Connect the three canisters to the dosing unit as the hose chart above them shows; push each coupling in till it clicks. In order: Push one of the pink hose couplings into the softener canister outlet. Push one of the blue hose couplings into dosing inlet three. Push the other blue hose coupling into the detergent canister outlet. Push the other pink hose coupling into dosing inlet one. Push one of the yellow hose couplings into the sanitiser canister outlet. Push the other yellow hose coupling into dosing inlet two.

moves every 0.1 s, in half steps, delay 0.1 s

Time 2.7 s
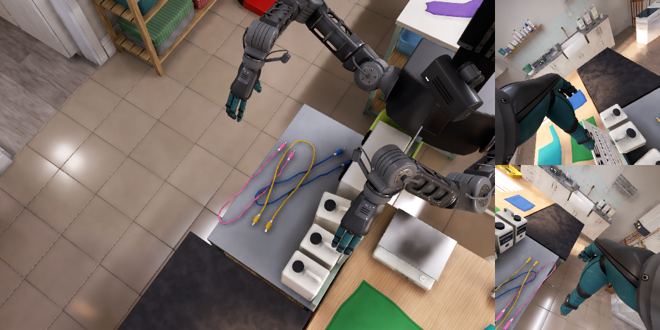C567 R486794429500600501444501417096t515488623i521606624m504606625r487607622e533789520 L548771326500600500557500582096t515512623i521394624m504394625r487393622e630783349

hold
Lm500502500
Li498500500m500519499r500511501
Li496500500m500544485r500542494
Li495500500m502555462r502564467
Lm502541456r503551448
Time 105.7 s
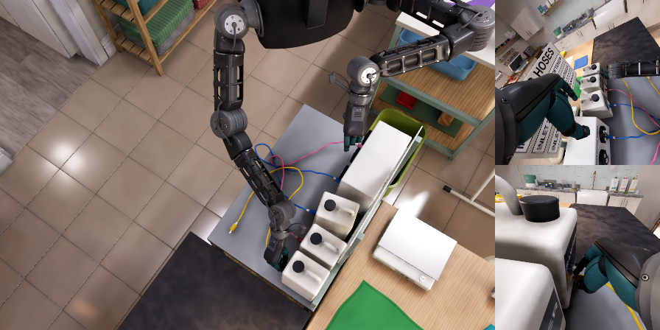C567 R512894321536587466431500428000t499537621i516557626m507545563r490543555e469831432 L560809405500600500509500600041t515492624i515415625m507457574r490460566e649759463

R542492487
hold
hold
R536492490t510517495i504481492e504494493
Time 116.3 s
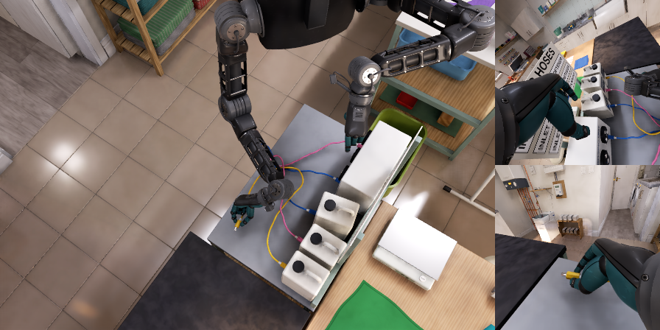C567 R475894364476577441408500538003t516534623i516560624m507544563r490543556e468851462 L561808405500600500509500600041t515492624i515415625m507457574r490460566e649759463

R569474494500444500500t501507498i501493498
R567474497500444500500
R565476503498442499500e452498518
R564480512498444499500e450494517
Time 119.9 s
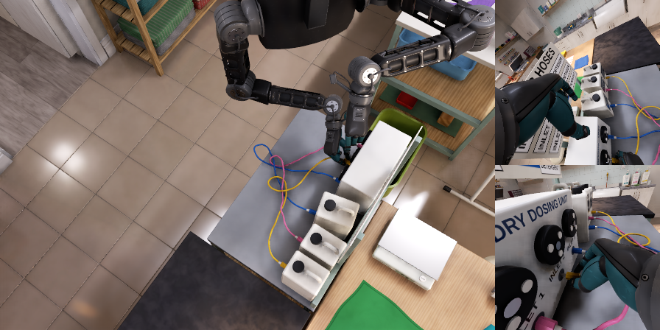C567 R573895422552578464442501418003t517534624i515560625m507545563r490543555e476856486 L561809405500600500509500600041t515492624i515415625m507457574r490460566e649759463

R508498496
R509498494t502509497i502489496
Rt503511496i502487495
Rt504514495i503485494
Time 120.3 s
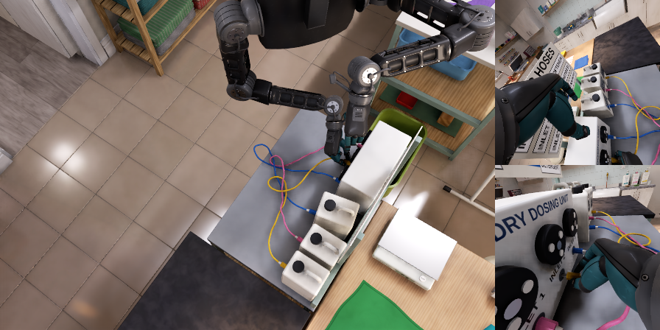C567 R573896422551578464442500418003t515535624i516560625m507545563r490543555e477856486 L561809405500600500509500600041t515492624i515415625m507457574r490460566e649759463

R508498498498500499500t504516495i503483494
Rt504518494i503481493
Rt505519493i504479491
R506496499
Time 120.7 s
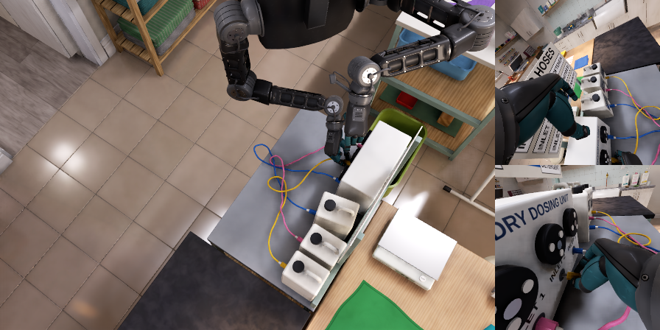C567 R574896422551578464442500418002t515536623i515561625m507545563r490543555e477856486 L561809405500600500509500600041t515492624i515415625m507457574r490460566e649759463

R501496503
R496498507i500478490
R491498510
R486500510t506512496i495484494
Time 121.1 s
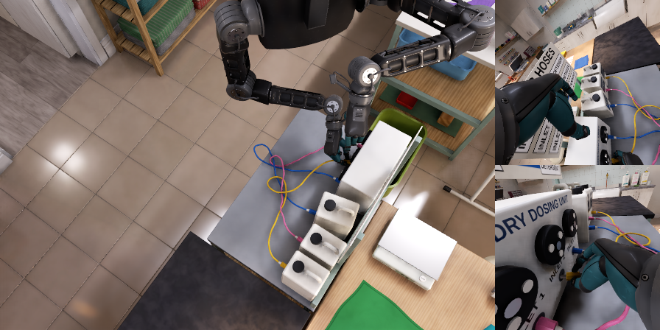C567 R573895423552577464442500418001t515536623i525558625m507545563r490543555e475856487 L561809405500600500509500600041t515492624i515415625m507457574r490460566e649759463

R488502507t506507498i490492497m500500499
R495500504t507507498
Ri499491497
Ri501492497
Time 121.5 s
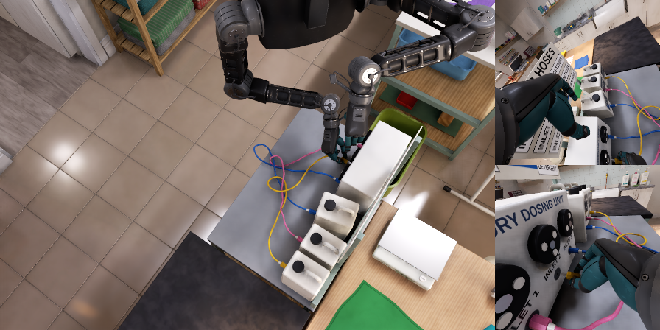C567 R571895424552577464442500418003t518534624i516560625m507545562r490543555e474856488 L561809405500600500509500600041t515492624i515415625m507457574r490460566e649759463

hold
hold
hold
R505504496502498501500
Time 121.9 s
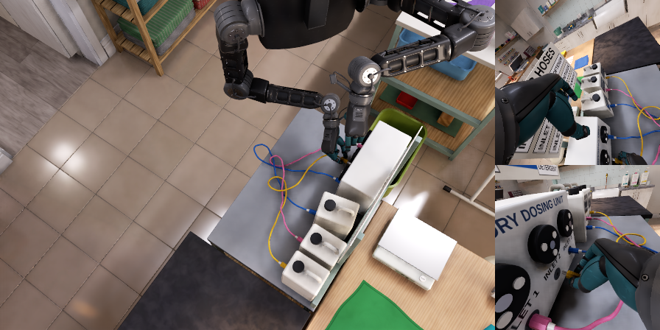C567 R571895424552577464442500418003t518534624i516560625m507545562r490543555e474856488 L561809405500600500509500600041t515492624i515415625m507457574r490460566e649759463

R509506494504496505500
R512504493504496505500t501508498
R511502495502496504500
R505500496
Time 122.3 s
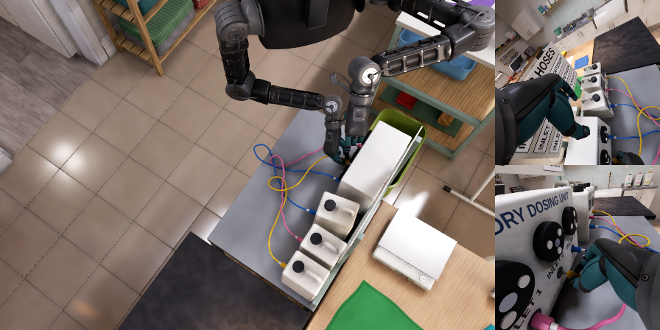C567 R573896423550580467445500417003t518534624i516560625m507545562r490543555e476856486 L561809405500600500509500600041t515492624i515415625m507457574r490460566e649759463

R502500497
R504500498
R507500497
R508500496
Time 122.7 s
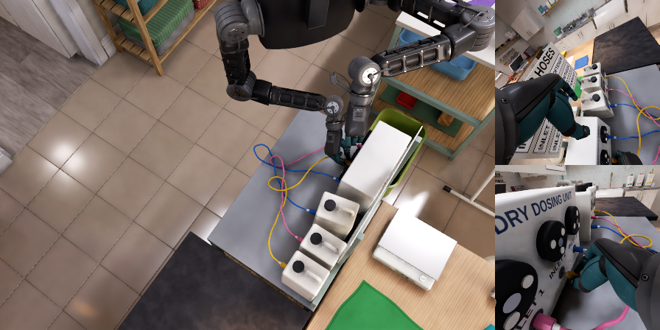C567 R574896422550580467445500416003t518534624i516560625m507545562r490543555e477856486 L561809405500600500509500600041t515492624i515415625m507457574r490460566e649759463

R506500494
hold
Rt502511497i502489497m500500501
Rt502513496i502487496
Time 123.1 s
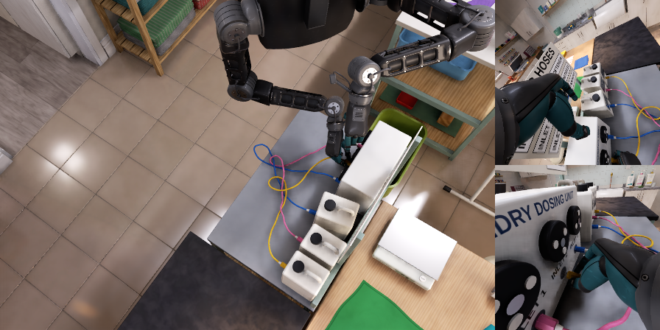C567 R574896422550580467445500416003t517534624i516560625m507545562r490543555e478855485 L561809405500600500509500600041t515492624i515415625m507457574r490460566e649759463

Rt502515495i502485495
R504498498502500501500t503520492i504479491e501500491
R505496496504502505500t504530486i506470485r500500501
R507494493508502510500t504531485i506469484
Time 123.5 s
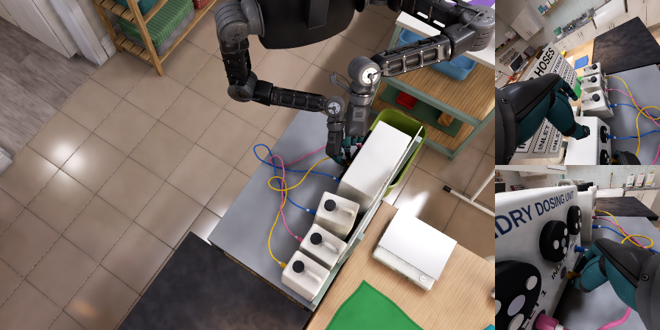C567 R574896422549581468445500417002t517535624i517560625m507545563r490543556e478855484 L561809405500600500509500600041t515492624i515415625m507457574r490460566e649759463

R512494493509504511500i505468483
R512494493509506511500
R514492493504510508500r500500499e534494482
R517494492502516504500e532492471
